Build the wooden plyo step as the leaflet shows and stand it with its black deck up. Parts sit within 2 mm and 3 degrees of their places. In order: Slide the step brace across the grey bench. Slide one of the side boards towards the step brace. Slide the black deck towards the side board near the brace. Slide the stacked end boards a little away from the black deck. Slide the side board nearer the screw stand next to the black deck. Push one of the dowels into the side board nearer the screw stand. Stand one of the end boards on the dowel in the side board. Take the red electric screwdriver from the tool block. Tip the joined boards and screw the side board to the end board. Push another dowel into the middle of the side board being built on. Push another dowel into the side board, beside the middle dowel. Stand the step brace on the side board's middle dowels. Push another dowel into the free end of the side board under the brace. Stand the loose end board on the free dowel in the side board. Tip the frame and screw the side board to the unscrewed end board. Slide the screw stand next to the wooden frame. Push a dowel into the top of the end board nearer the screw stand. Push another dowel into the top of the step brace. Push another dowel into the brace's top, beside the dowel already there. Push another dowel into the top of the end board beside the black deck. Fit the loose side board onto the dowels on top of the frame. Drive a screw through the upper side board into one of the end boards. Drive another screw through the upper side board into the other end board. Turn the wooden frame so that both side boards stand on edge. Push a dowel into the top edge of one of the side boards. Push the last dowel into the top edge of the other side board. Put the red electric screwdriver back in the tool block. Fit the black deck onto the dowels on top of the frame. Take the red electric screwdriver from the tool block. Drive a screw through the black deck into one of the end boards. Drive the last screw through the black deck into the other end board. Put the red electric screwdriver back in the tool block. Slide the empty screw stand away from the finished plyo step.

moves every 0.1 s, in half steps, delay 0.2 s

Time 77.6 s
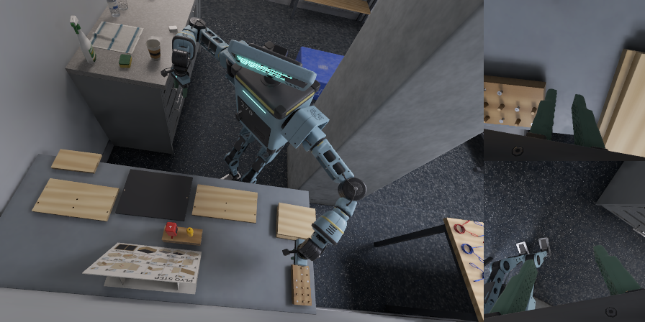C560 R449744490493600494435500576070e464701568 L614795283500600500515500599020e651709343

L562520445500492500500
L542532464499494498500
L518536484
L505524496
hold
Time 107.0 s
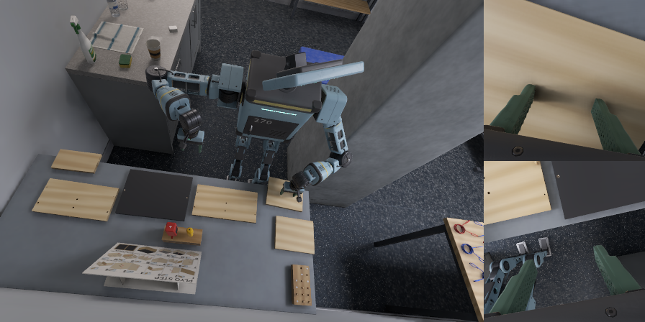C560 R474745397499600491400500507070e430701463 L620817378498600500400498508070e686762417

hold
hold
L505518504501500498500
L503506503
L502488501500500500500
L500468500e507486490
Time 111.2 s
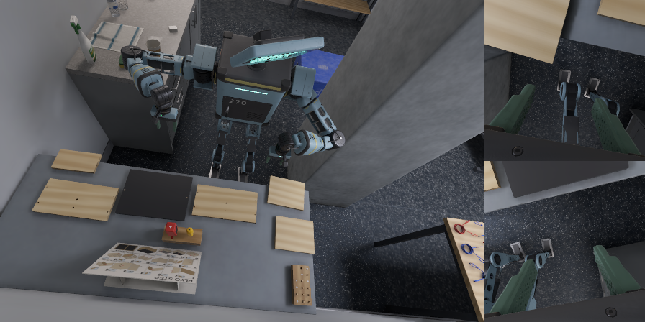C560 R439745428499600492400500508070e394701494 L584774408498600500400498510070e658736428

B475465499
B476466499
B477468500
B479471500
B481473500
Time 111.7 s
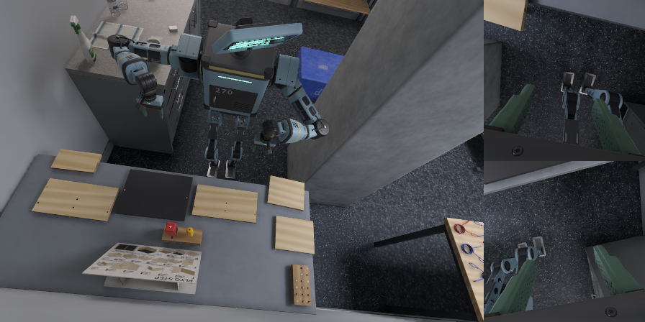C560 R418745445499600491400500508070e372701513 L564774425498600500401498510070e636736446

B483477499
B485480499
B488483500
B491487500
B494491500
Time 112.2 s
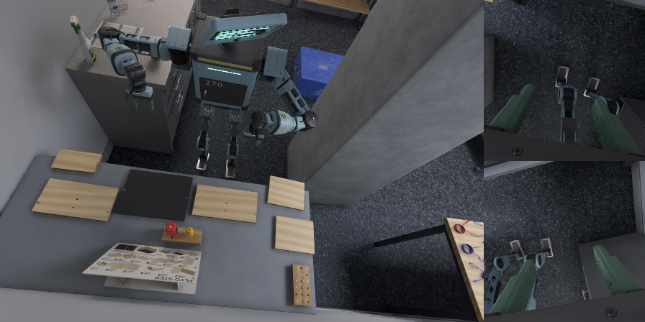C560 R405745456499600491400500508070e361701523 L551774436498600500401498510070e624736456

B496495500
hold
hold
hold
hold
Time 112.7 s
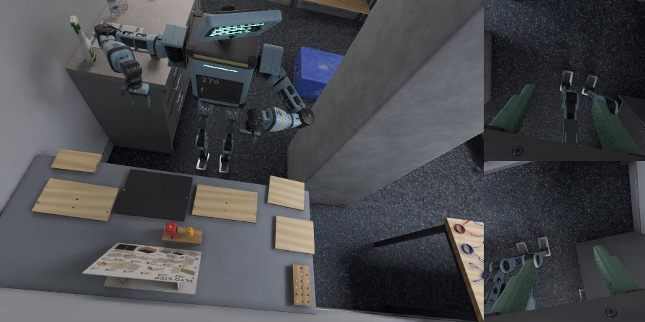C560 R402745459499600491400500508070e358701526 L548774439498600500401498510070e622736458

hold
hold
hold
hold
L508520486496504509474
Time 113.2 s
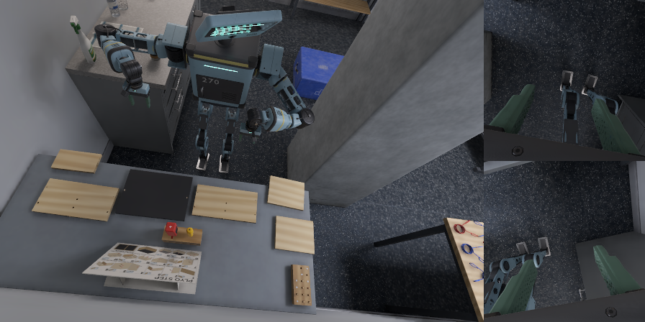C560 R402745459499600491400500508070e358701525 L548774439498600500401498510070e622736458

L519540471490508518500
L538556462483512523500
L553562457478516525500
L566562458477520523500
L574562464479522519500
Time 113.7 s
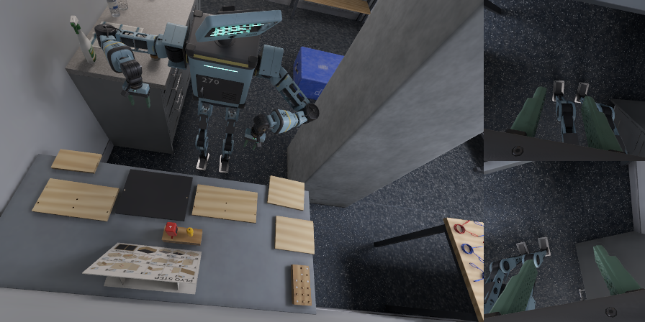C560 R402745459499600491400500508070e358701526 L555785431482598490403484519044e634734472

L581562474480522515500
L583560483481522514500
L584560492482522512500
L581558498482522512500
L576552500482518512500
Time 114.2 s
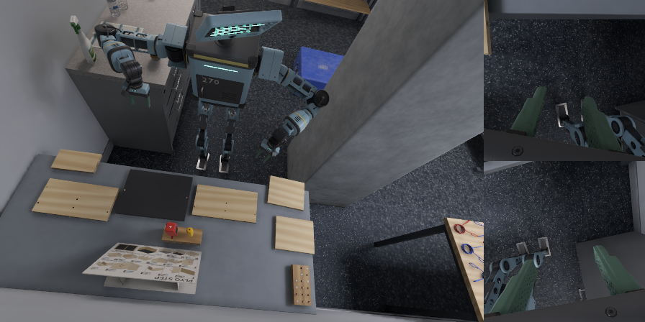C560 R402745459499600491400500508070e358701526 L577802424464591478413476543044e645723489

L569548501482514512500
L560542502481512509500
L550534500478508506500
L545528497478506506500
L541526496478506506500
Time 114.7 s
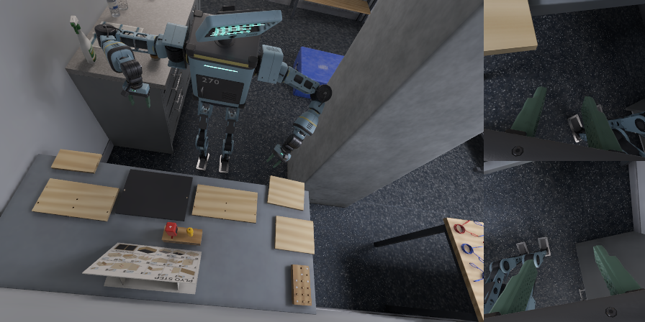C560 R402745459499600491400500508070e358701526 L595815424453582467421477557044e647720495

L539526495475504502500e497530527
L537526490470500498500
L538524488467496497500
L539524486464492493500
L537522481459488485500e469584578
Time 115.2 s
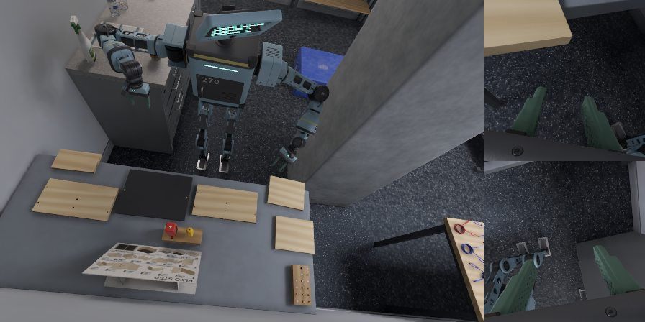C560 R402745459499600491400500508070e358700526 L606821422451572450422490562044e647726501

L537522481457482473500e454596587
L530518487462476462500
L515512489469474456500
L501502487475476452500e486522503
L491500492482476451500e493514482
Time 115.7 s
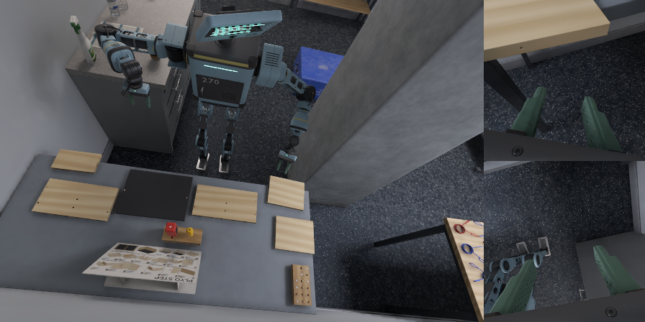C560 R402745459499600491400500508070e358701525 L616827418478558421416529545044e638746520

L483496493490474448500e485526474
L475494492494474447500
L469490487494474447500
L466484479494472447500
L463484475494470447500
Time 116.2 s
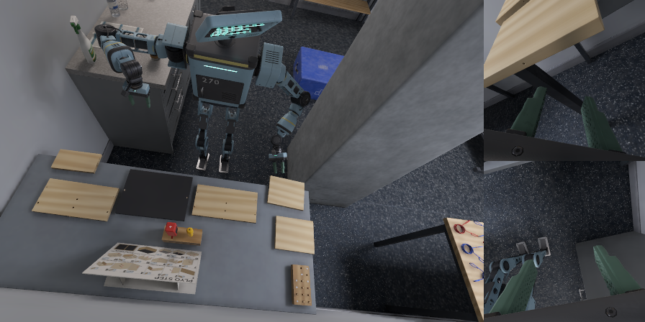C560 R402745459499600492400500508070e358701525 L611827416528546416436575519044e630758516

L461482475494468447500
L455480478495466450500
L450480485494466452500
L442484493496466453500
L441484496497468457500
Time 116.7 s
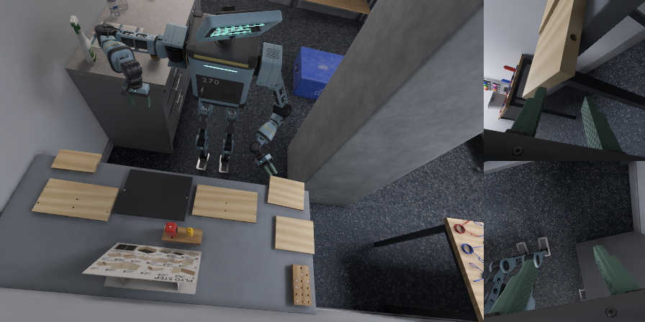C560 R402745459499600491400500508070e358701525 L599822410569519430476597503044e602778505

L469488491498476469500
L503494484501486483500
L514498488
hold
hold
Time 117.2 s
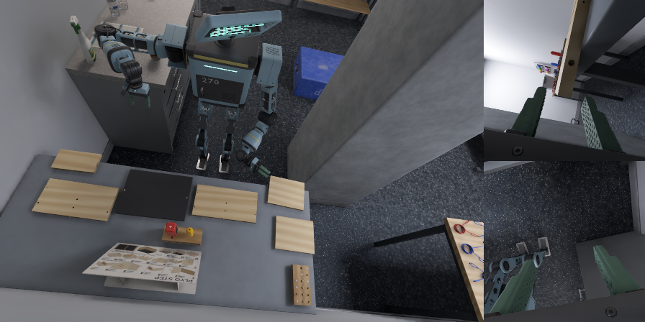C560 R402745459499600491400500508070e358701525 L593820408583500444500600500044e585782494

hold
L514500488
L529500478
L540500472
L544500469
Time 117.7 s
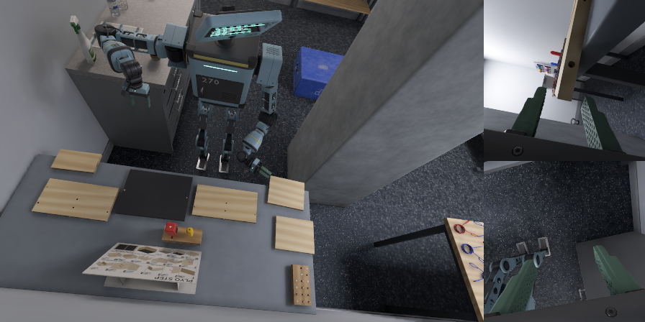C560 R402745459499600491400500508070e358701525 L596820405583500444500600500044e586782493

L546500470e519486476
L544500469
L542500472
L536502476
L528500480
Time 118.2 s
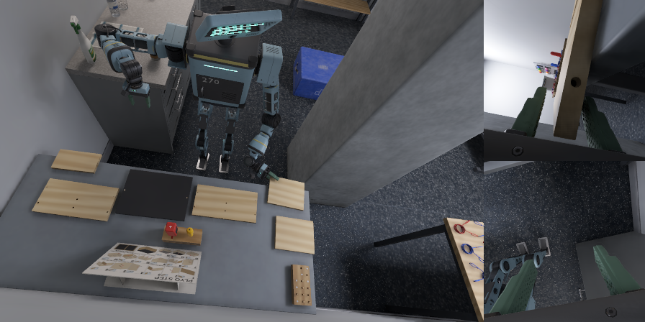C560 R402745459499600491400500508070e358700526 L607820398583500444500600500044e589779488

L522498483
L512500492
hold
hold
hold
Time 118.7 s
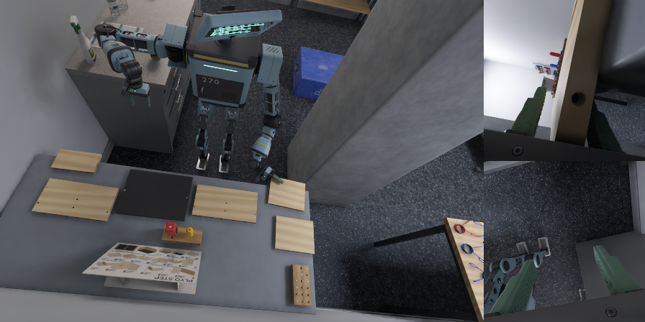C560 R402745459499600491400500508070e358701525 L613820394583500444500600500044e591778485

L500500500500500500460
L500500500500500500460
L500500500500500500466
hold
hold
hold
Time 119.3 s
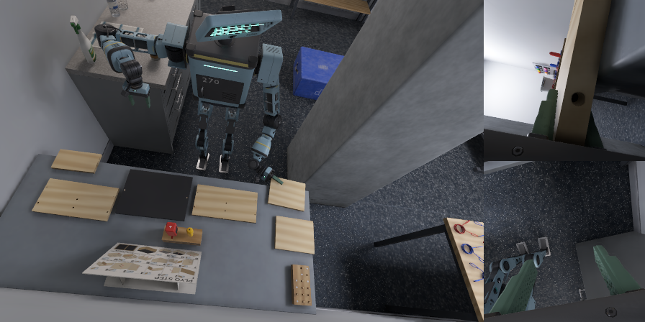C560 R402745459499600491400500508070e358701525 L613820394583501444499600500018e591778485

L500492500
L500480500
L500464500
L500452500
L500450500
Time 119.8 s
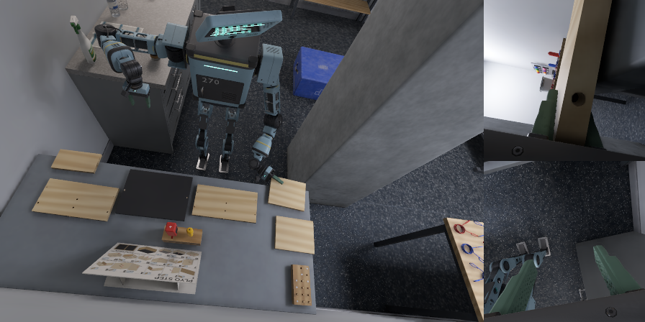C560 R402745459499600492400500508070e358701525 L613816394583502444499600501018e593778487

L499458502
L499470502
L502484501
L500494500
hold
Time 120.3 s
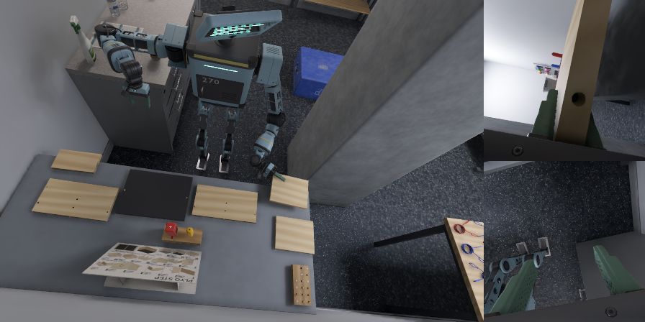C560 R402745459499600491400500508070e358701526 L613807394583501444499600501018e597777489

hold
L497490488493512495500
L492480473492526492500e533486499
L490476467492532492500
L486476466492534494500
L483478469492534492500
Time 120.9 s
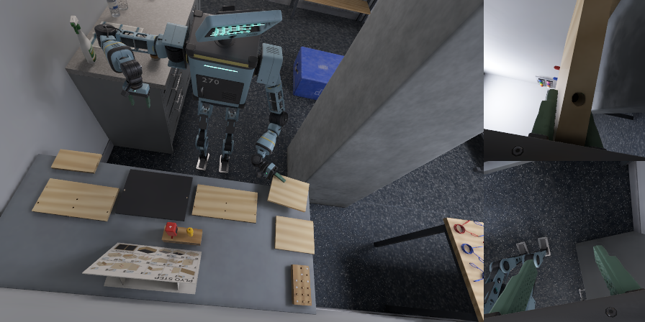C560 R402745459499600492400500508070e358701525 L612805390574497433502600498018e601776489

L478478471494536493500
L473478476496534494500
L470480478499534493500
L467484480499534493500
L464484482501536494500
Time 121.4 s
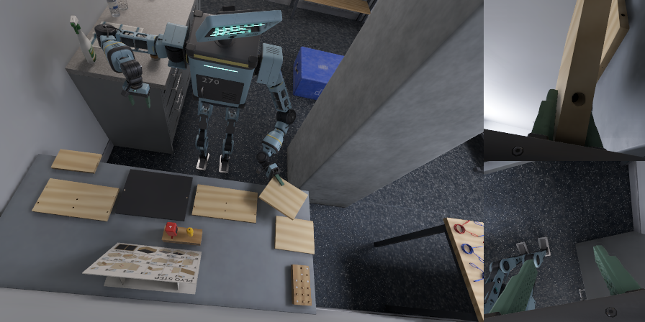C560 R402745459499600491400500508070e358701525 L605799381544491411506600493018e613769490

L461486485502534494500
L460486487502534494500
L456488490504534495500
L456490492506534496500
L454492496507532494500
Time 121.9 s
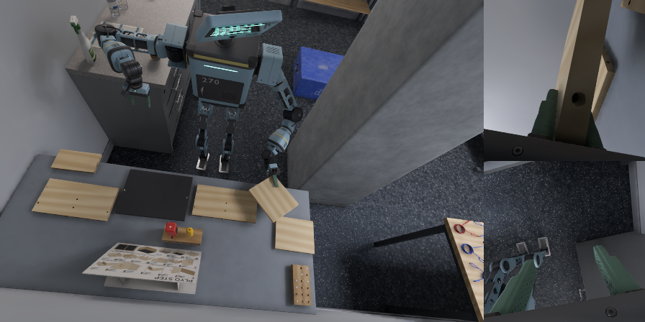C560 R402745459499600492400500508070e358701525 L594796376510494401510599495018e622762489

L455492498507532494500e523470486
L452492499509532495500
L454494500512532497500
L454494500513530495500
L454492500513530495500
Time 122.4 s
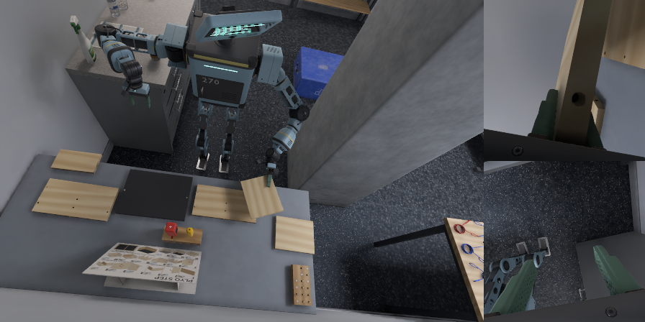C560 R402745459499600492400500508070e358701525 L580795375477506403515599503018e628753486

L454492500516530494500
L457490499518528493500
L459486495520524493500
L459484495520522493500
L464480493518520494500
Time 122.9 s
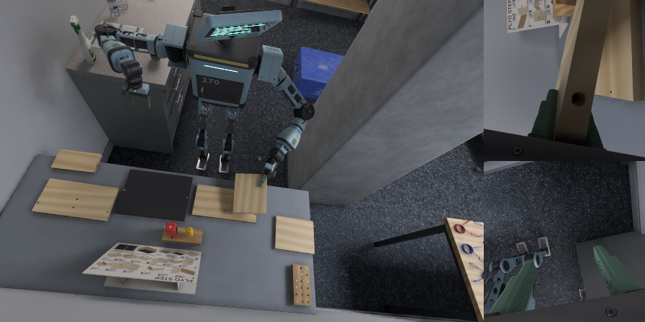C560 R402745459499600492400500508070e358701525 L568793375452526416525596516018e631746480

L471476492515516496500
L474476489515514496500
L476474490515512496500
L479474489513510495500
L479472489513508495500
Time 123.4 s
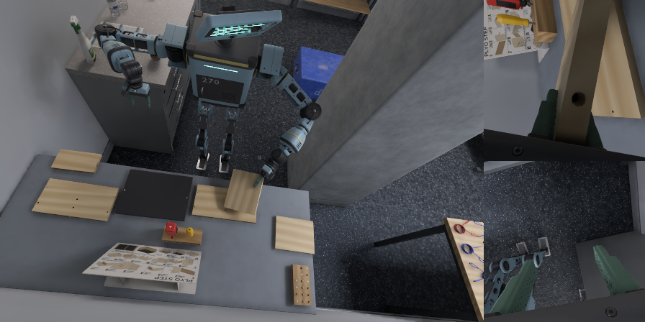C560 R402745459499600492400500508070e358701525 L560789373442544431535589528018e632727465

L477472488517510492500
L476466485519512491500
L473460486522514490500e466438457
L472462490525514487500e467452466
L474466495526514485500e466462468
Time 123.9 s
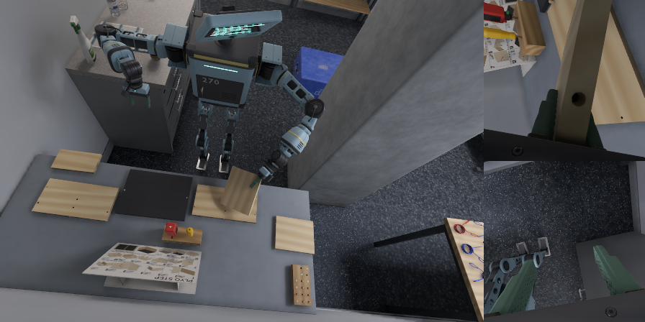C560 R402745459499600492400500508070e358701525 L553783370440562449548579539018e624707451

L475470502525516487500e467474471
L476474509525518487500e469484476
L477474514523520486500e468490478
L480478517523520486500e466490477
L482482521523520486500e463488475
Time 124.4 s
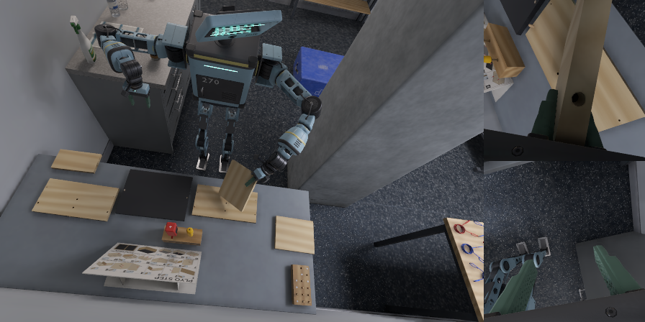C560 R402745459499600491400500508070e358700526 L547775371446581477567558546018e614699443

L483482523523520486500e460488476
L482478527522520485500e458486476
L479478528522520485500e455486478
L478478530522522485500e451490477
L475470528522522485500e449496476
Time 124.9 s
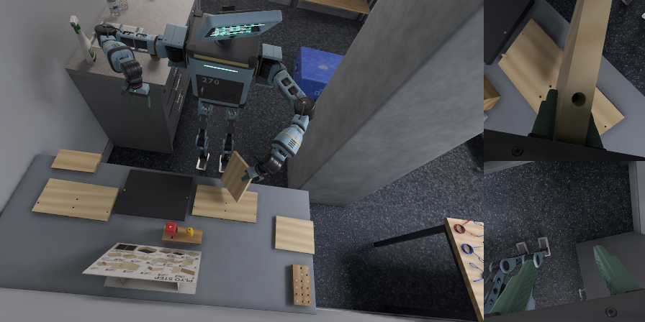C560 R402745459499600492400500508070e358701525 L542771377457590504583538542018e605696438

L471470531522522483500e446500479
L470464530521520481500e439492480
L466456529518520479500e432480482
L463456530516520478500e431480483
L467456525513516480500e437480490
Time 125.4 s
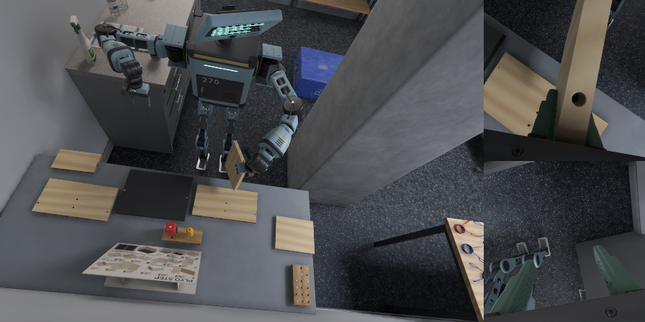C560 R402745459499600491400500508070e358700526 L535763386477593530595514528018e590693433

L477466518509512484500e450486494
L490480509506506492500e473492497
L498494504e490500498
Le498502499
hold
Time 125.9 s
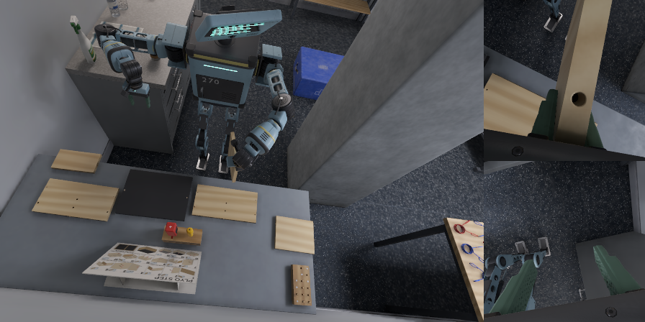C560 R402745459499600492400500508070e358700525 L529756391495592540599498517018e576689430

L500498500504500502500 B502500498
B511499491
B525498480
B539497468
B549496459
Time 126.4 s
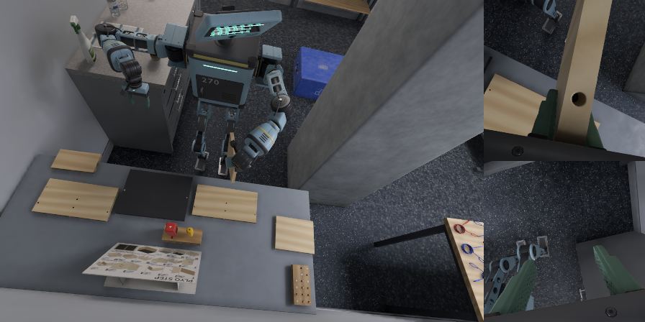C560 R400744458499600491401500511070e358700525 L524755386495592540599499514018e572689423

B556495453
B556495453
B553496455
B545496462
B533497472
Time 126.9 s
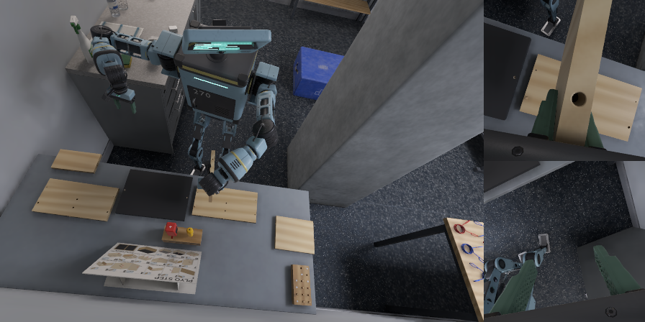C560 R383745447498600492404500528070e354700521 L494756355502591541600499497018e548689385

L503494507502500500500 B518499484
hold
hold
hold
hold
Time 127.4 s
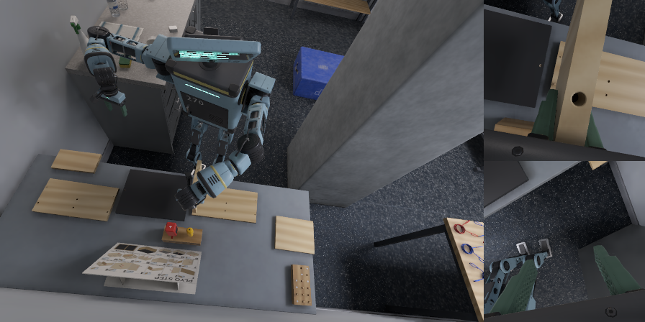C560 R378745445497600492406500533070e352700520 L483756347504591541600499491018e539689373

hold
hold
hold
L501496504
hold
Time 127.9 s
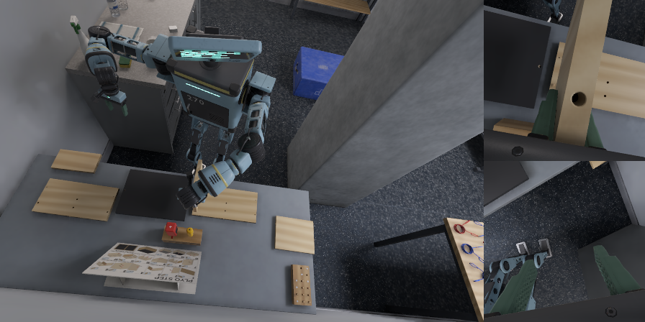C560 R378745445497600492406500533070e352700520 L483756347504591541600499491018e539689373

hold
L501514496
L501530494504500501500
L503546494
L501552494504500501500
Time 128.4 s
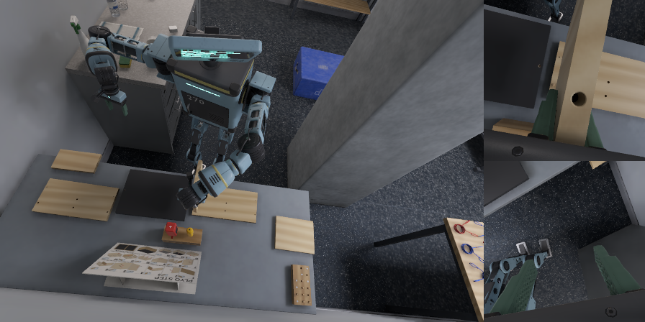C560 R378745445497600492406500533070e352700520 L483759346504591541600499492018e538692373

L500546498
L500532500
L502514500e496502501
Le498496502
hold
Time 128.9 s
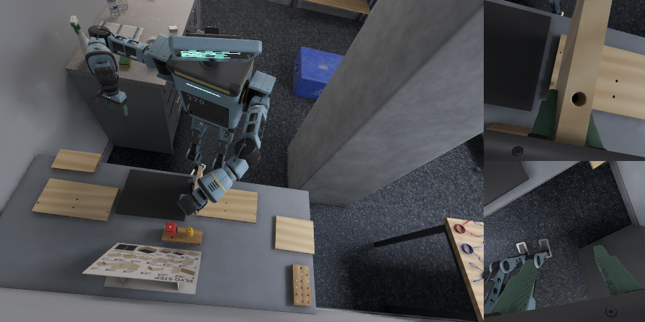C560 R378745445497600492406500533070e352701520 L483771345504591542600500492018e536699373

hold
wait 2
L500496502
L499496504
hold
hold
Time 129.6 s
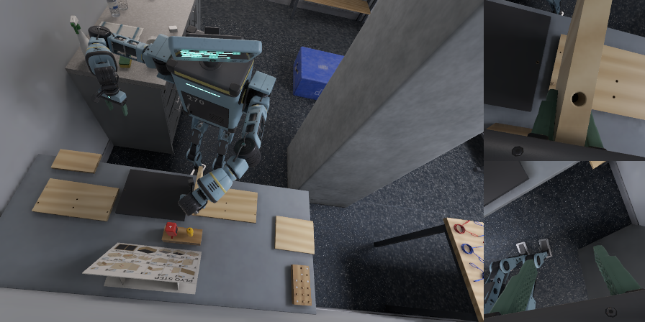C560 R378745445497600492406500533070e352701520 L483770345504591542600500492018e536698373

hold
L495502507
L490510515504500501500
L489514517
L490512515504500503500
L493504509
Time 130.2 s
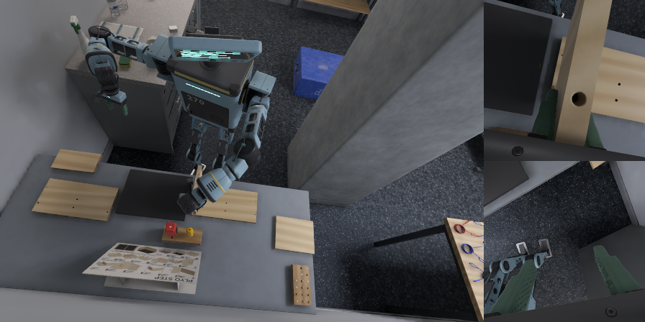C560 R378745445497600492406500533070e352701520 L482773348504590543600500492018e536700373

hold
hold
hold
L500500500504500499500
L500502500
L500502502
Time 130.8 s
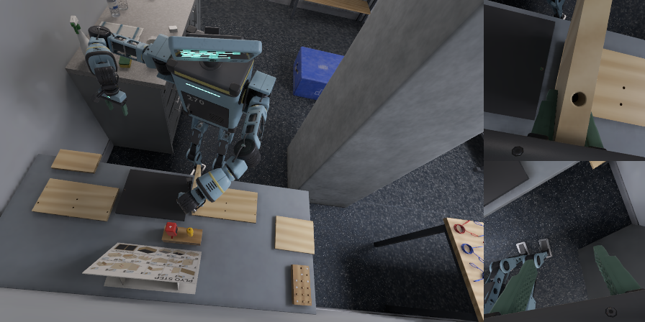C560 R378745445497600492406500533070e352701520 L481774349503590543600501492018e535701373

hold
hold
L500500500
L498506500
L498510502
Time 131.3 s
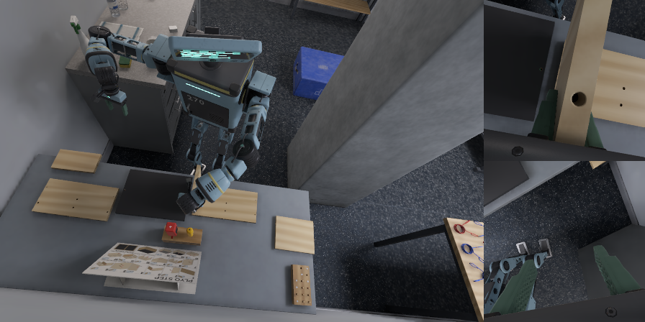C560 R378745445497600492406500533070e352701520 L481775349503590544600501492018e535701373

L500510502
L500508500
L500508500
hold
hold
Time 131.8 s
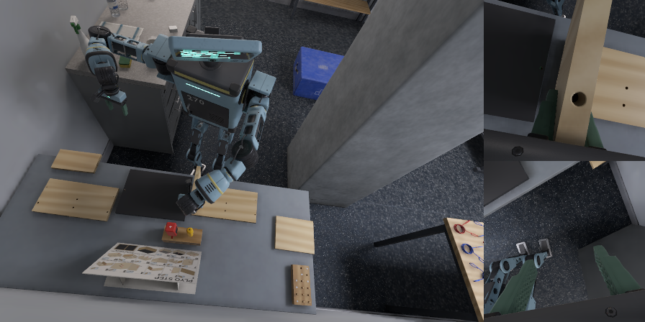C560 R378745445497600492406500533070e352701520 L481777349503590544600501492018e534703373

hold
L500510502
L500520502
L500526500
L500528500
L500530502
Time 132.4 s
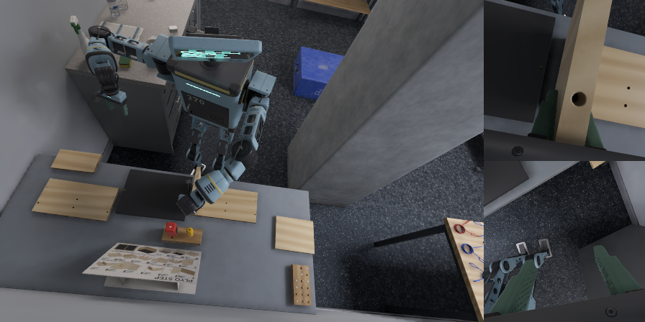C560 R378745445497600492406500533070e352701520 L481780349503590544600501492018e533706373

L500536500e493516505
L500538500e495514503
L500536500e500516502
L500528500e504512501
L500518500e506506501
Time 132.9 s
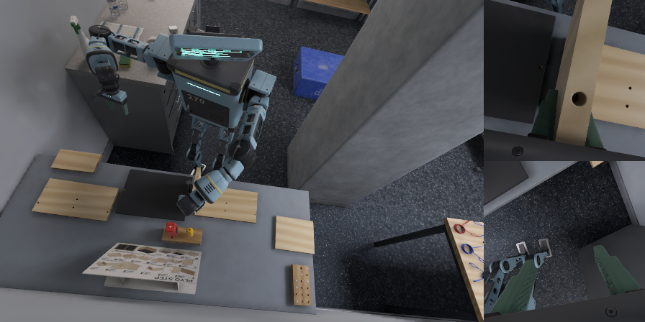C560 R378745446497600492406500533070e352701520 L481781349503590544600501492018e532706374

L500508500e506502501
L500500500e506498503
L500498500e502498502
Le500498502
hold
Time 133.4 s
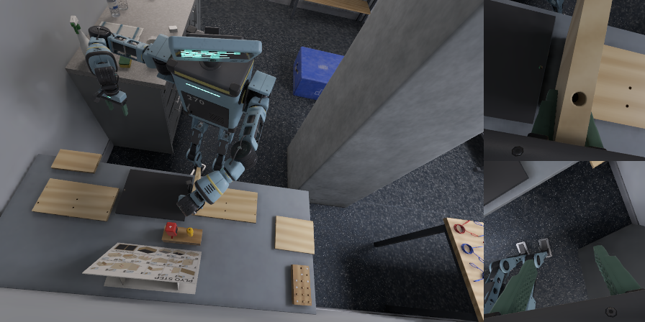C560 R378745445497600492406500533070e352701520 L481781349503590544600501492018e534705373

hold
L500500502500500500522
hold
hold
hold
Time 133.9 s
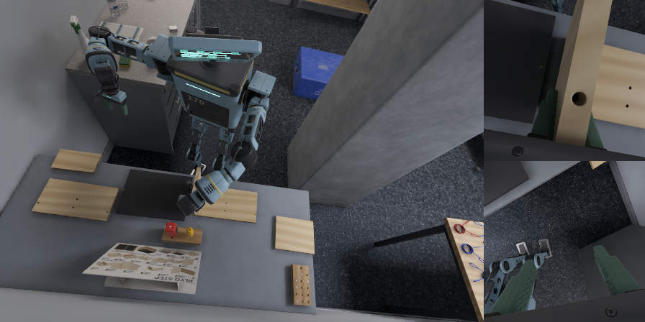C560 R378744445497600492406500533070e352701521 L481781349502590544600501492025e534705373

L500500498
L499486492
L500470488
L499456480
L500446474
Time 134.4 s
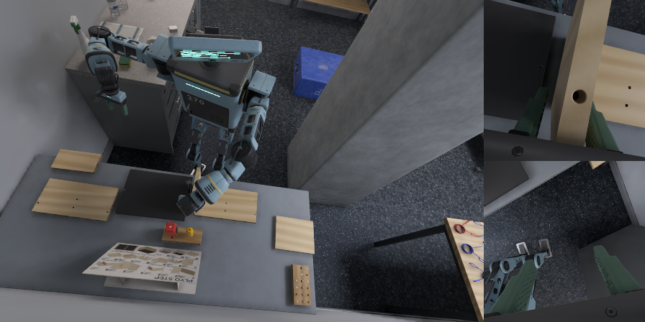C560 R378745445497600492406500533070e352701520 L480778348502590544600501492040e533704373

L498436471
L497436469e466480511
L498450475e466488511
L498464484e474496510
L501484492e485500506
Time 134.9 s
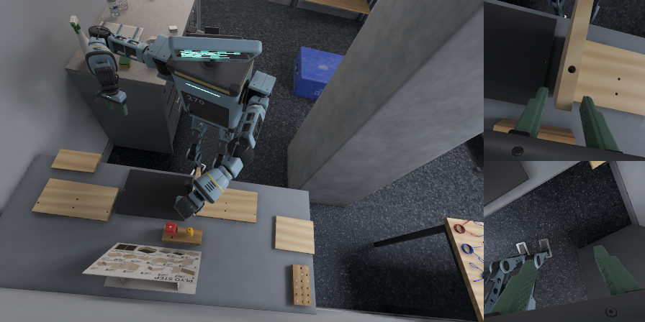C560 R378745445497600492406500533070e352701520 L480763340503590544600501492040e526699375

L500496498e495500503
Le500502500
hold
L502500500500498502500
L506496499501486504500
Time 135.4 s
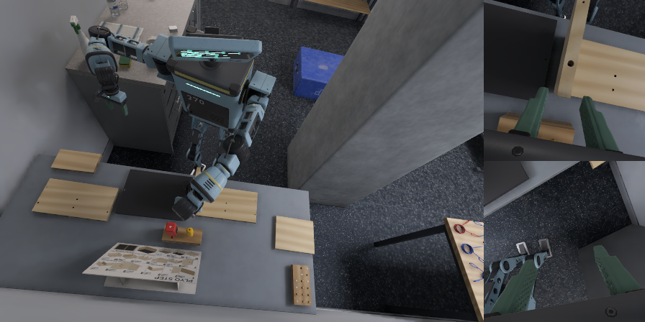C560 R378745445497600492406500533070e352701520 L480759339503590544600501492040e525699376

L512490500501472506500
L516486502503464509500
L518484503503458509500
L520484503502452510500e590472491
L522480501504448513500e595470498
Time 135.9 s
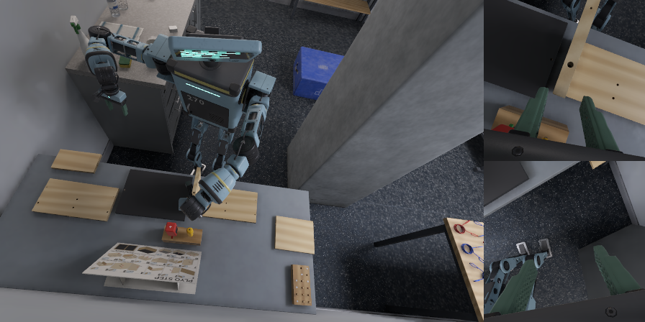C560 R378745445497600492406500533070e352701520 L483756339488589544599506514040e541695372

L524478500504446513500e601486503
L524480500504446511500e600500509
L525478498504446513500e597494515
L523478497504446513500
L525478498504446511500
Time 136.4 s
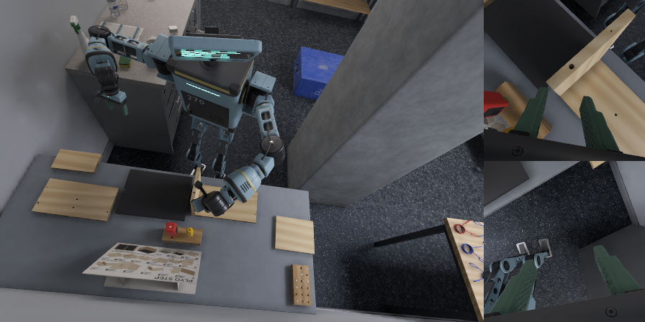C560 R378745445497600492406500533070e352700521 L489750339459585534579514560040e569690374

L525474498502446512500
L527478496504446513500e576484536
L527478496504446513500e567482536
L527476494504446511500e561482538
L529480494504446511500
